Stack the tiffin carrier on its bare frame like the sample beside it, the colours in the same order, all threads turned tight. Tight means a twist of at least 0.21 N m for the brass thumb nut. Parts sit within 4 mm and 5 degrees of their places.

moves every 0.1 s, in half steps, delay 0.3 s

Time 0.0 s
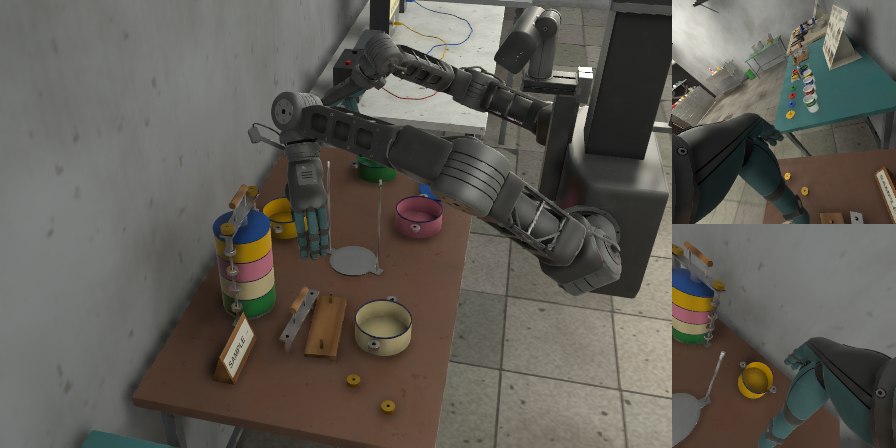C536 R503710640500600500401500511096t515488623i521606624m504606625r487607622e594704683 L486695511497600501477498597096t515512623i521394624m504394625r487393622e555648483

hold
R500498500 L500496500
R500490500e500490500 L500490500e500490500
R500478500e500478500 L500478500e500478500
R500466500e500466500 L500468500e500466500
R500460500e500460500 L500460500e500460500
R500452500e498454498 L500450500e500456502
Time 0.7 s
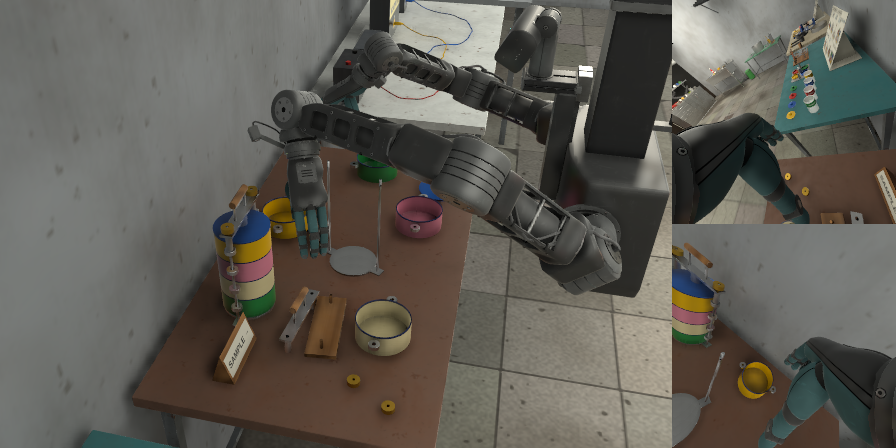C536 R503707640500600500401500511096t515488623i521606624m504606625r487607622e594701683 L486693511497600501477498597096t515512623i521394624m504394625r487393622e555645483

R500448500e498454498 L500448500e500456502
R500452500e498456500 L500454500e500458500
R500458500e500458500 L500458500e500458500
R500460500e500458500 L500460500e500458500
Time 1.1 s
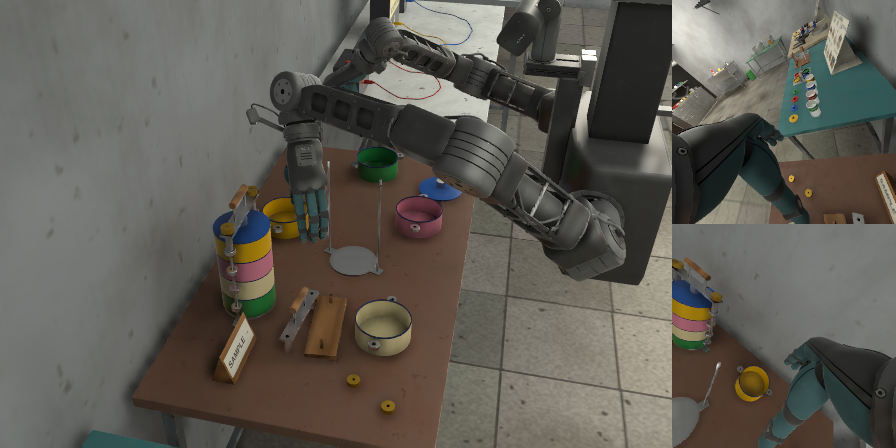C536 R503697640500600500401500511096t515488623i521606624m504606625r487607622e594692683 L486683511497600501477498597096t515512623i521394624m504394625r487393622e555637483

R500458500e500458500 L500458500e500458500
R500460500e500458500 L500460500e500458500
R500458500e500458500 L500458500e500458500
R500456500e500458500 L500456500e500458500
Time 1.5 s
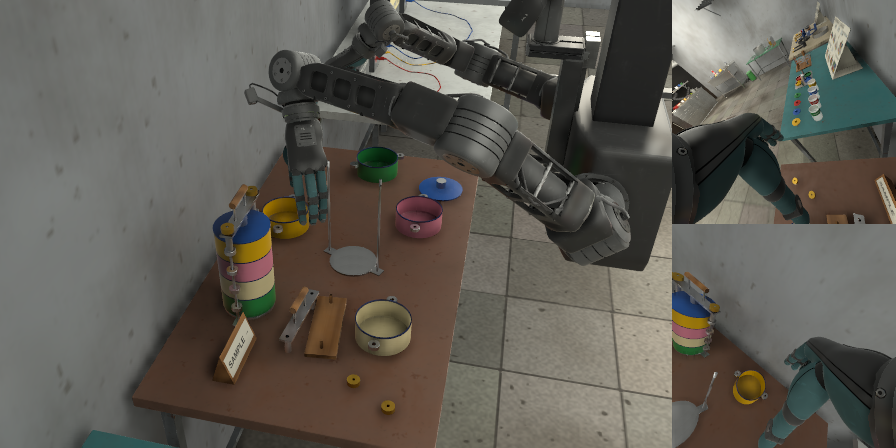C536 R503688640500600500401500511096t515488623i521606624m504606625r487607622e594683683 L486674511497600501477498597096t515512623i521394624m504394625r487393622e555628483

R500458500e500458500 L500458500e500458500
R500458500e500458500 L500460500e500458500
R500458500e500458500 L500458500e500458500
R500458500e500458500 L500456500e500458500
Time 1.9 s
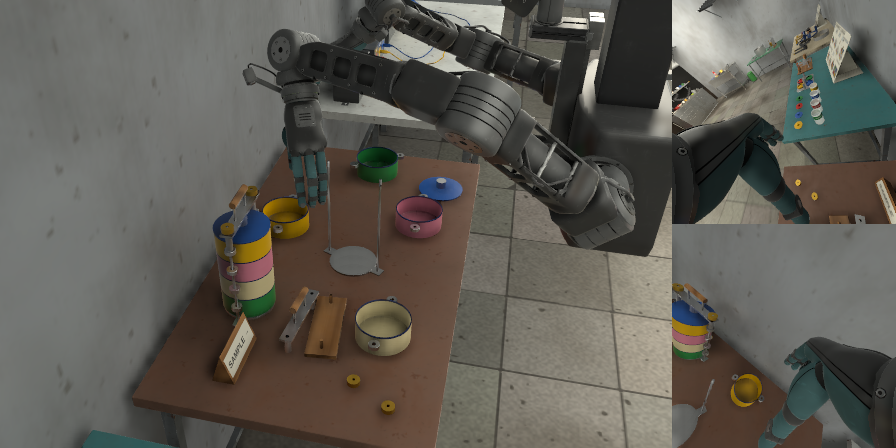C536 R503679640500600500401500511096t515488623i521606624m504606625r487607622e594674683 L486665511497600501477498597096t515512623i521394624m504394625r487393622e555619483

R500460500e500458500 L500458500e500458500
R500460500e502460500 L500462500e500458500
R500460500e500458500 L500462500e500458500
R500458500e500458500 L500458500e500458500
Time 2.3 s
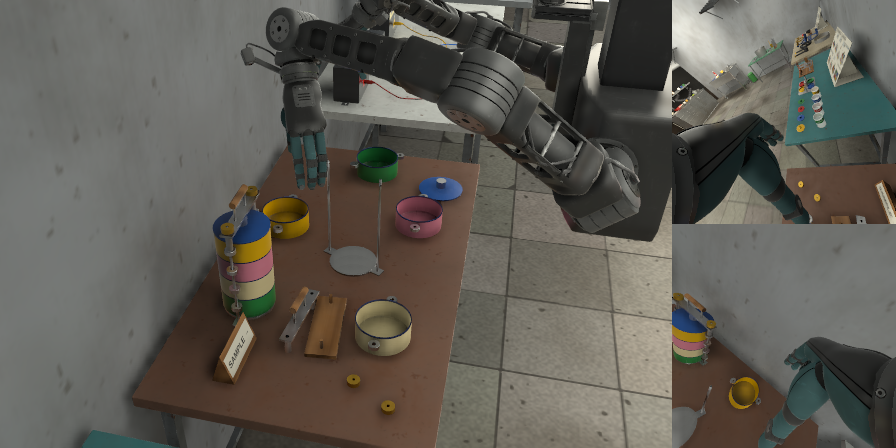C536 R503670640500600500401500511096t515488623i521606624m504606625r487607622e594665683 L486656511497600501477498597096t515512623i521394624m504394625r487393622e555610483

R500458500e500458500 L500456500e500458500
R500460500e500460500 L500460500e498460500
R500466500e502462502 L500466500e498460498
R500476500e504468503 L500476500e498466498
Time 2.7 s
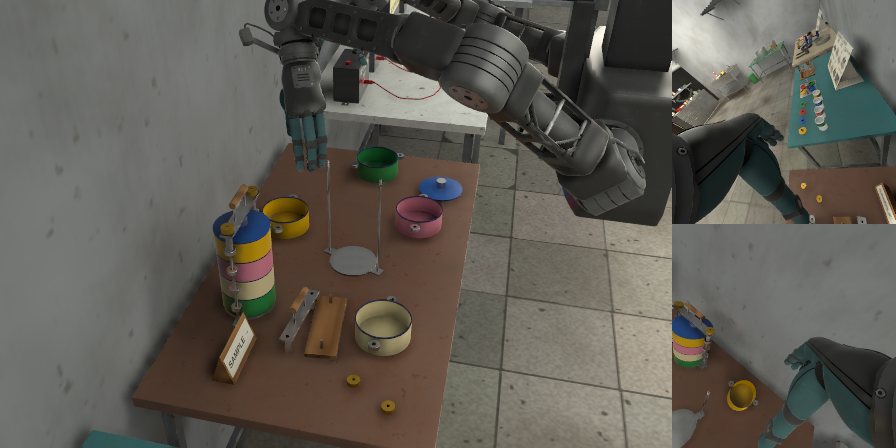C536 R503661640500600500401500511096t515488623i521606624m504606625r487607622e594656683 L486647511497600501477498597096t515512623i521394624m504394625r487393622e555601483

R500488502 L500488500e498480500
hold
L500498500
R500498498
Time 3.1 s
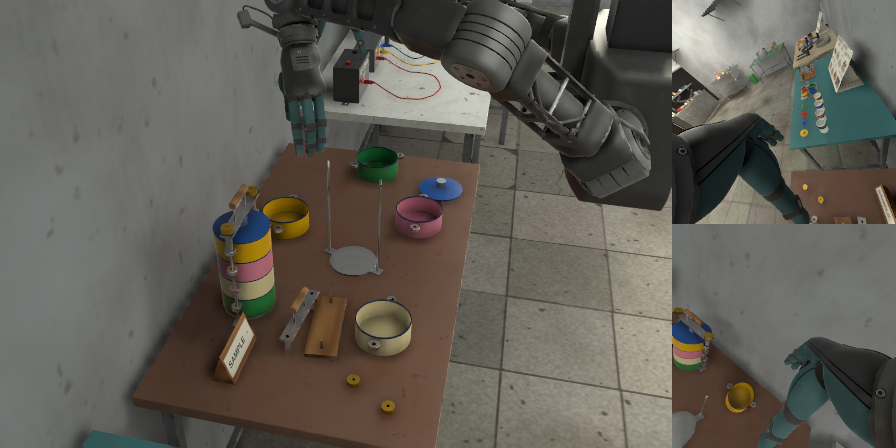C536 R503656640500600500401500511096t515488623i521606624m504606625r487607622e594650683 L486642512497600501477498597096t515512623i521394624m504394625r487393622e555594483

hold
hold
B500504505
B500515519
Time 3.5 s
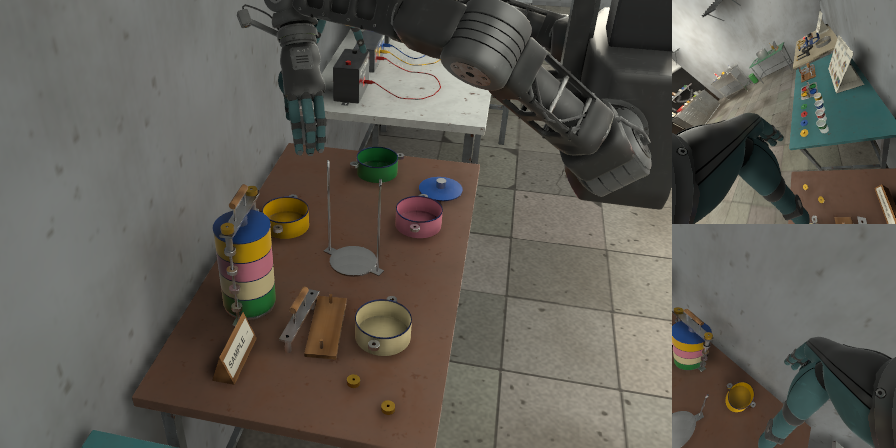C536 R503656640500600500401500511096t515488623i521606624m504606625r487607622e594650683 L486642512497600501477498597096t515512623i521394624m504394625r487393622e555594483

B500528537
B500538550
L499498494 B502539551
B503532542
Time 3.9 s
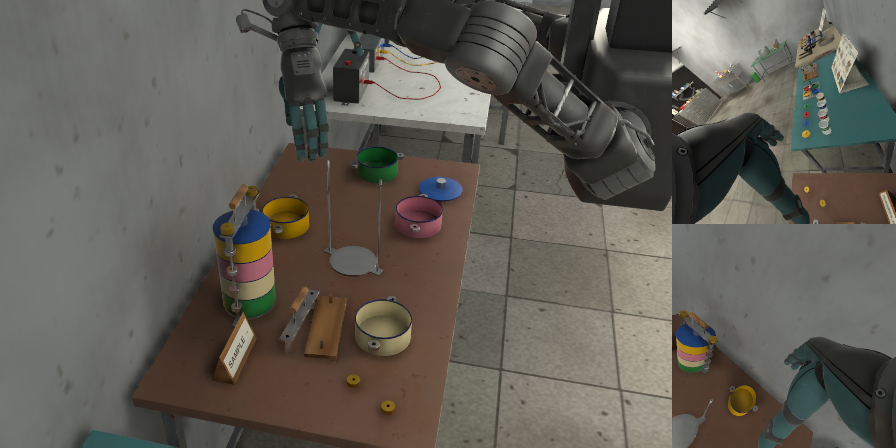C536 R497656628500600500400500506096t515488623i521606624m504606625r487607622e586650675 L487642499497600501472498596096t515512623i521394624m504394625r487393622e557594473

B502518524
hold
hold
hold
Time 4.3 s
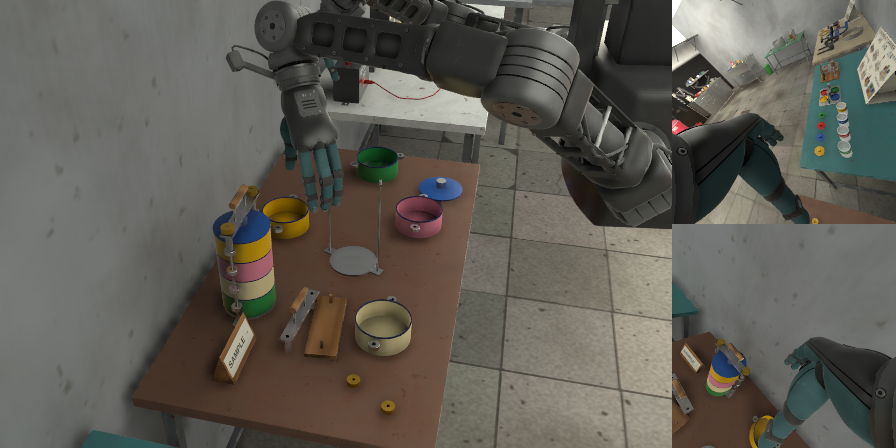C536 R486656597500600499400500494096t515488623i521606624m504606625r487607622e570650657 L491641467496600501461498592096t515512623i521394624m504394625r487393622e563594453

hold
hold
hold
hold
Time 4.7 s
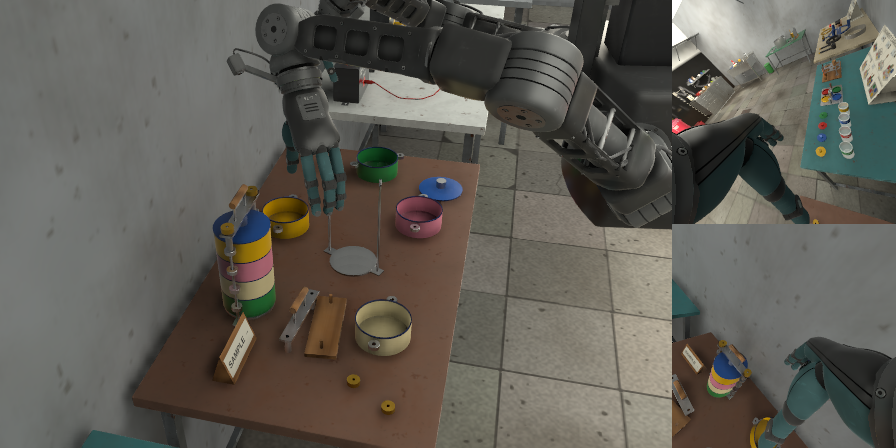C536 R486656598500600500400500494096t515488623i521606624m504606625r487607622e569650656 L491642468497600501461498592096t515512623i521394624m504394625r487393622e564594451

L501502504500508502500
L500506510497518504500
L501510518497532506500
L503516529497548508500
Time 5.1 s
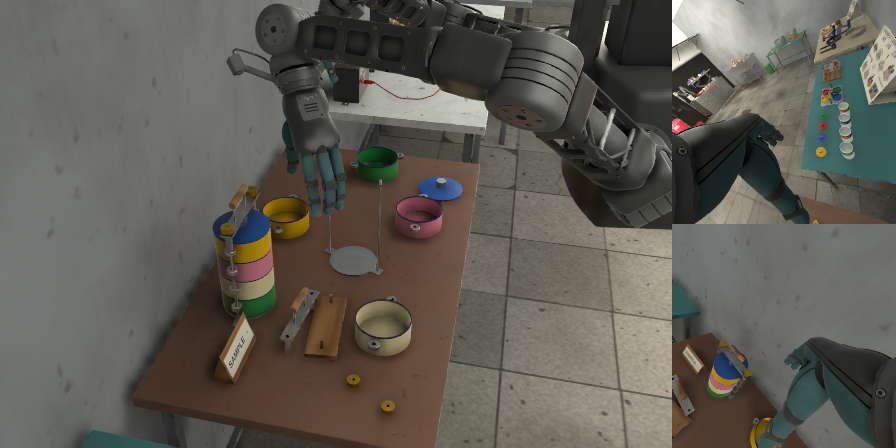C536 R486656597500600500400500494096t515488623i521606624m504606625r487607622e569650655 L492642468496600501463498593096t515512623i521394624m504394625r487393622e564594451

L504520535494562511500
L505522539492570513500
L505524541492572513500
L505524543492574511500e517518448
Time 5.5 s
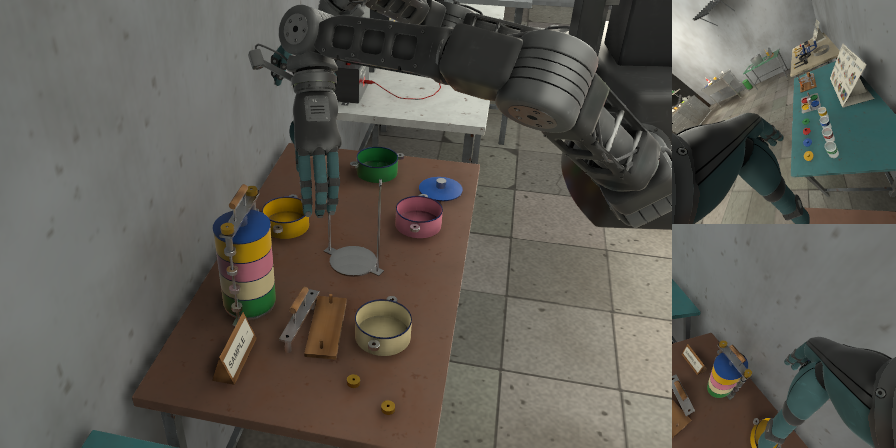C536 R486656597500600500400500494096t515488623i521606624m504606625r487607622e568650655 L492645473491600499495500600096t515512623i521394624m504394625r487393622e569592447

L505524543490574512500e506538440
L503526541488572512500e504542440
L503526541488572512500e504546444
L503524541487572514500e509544447
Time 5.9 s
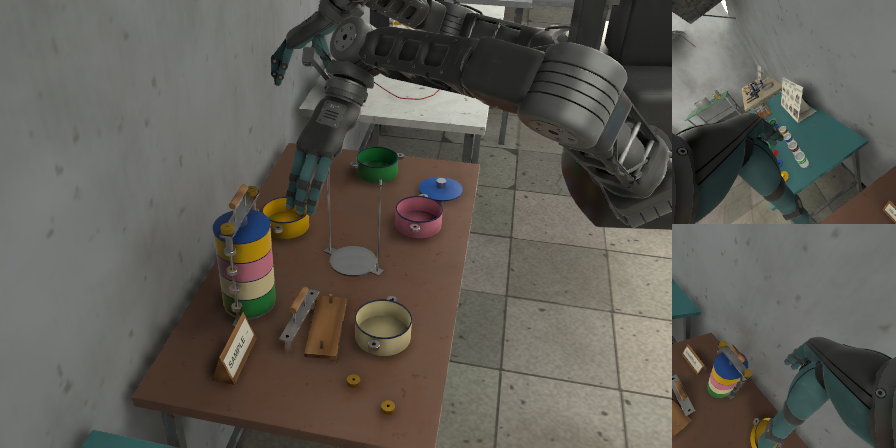C536 R486656597500600500400500494096t515488623i521606624m504606625r487607622e568650655 L492650483482598500547509588096t515512623i521394624m504394625r487393622e572595436

L505526541485572514500
L505524541483572513500
L503526541483572513500
L503526541483572513500
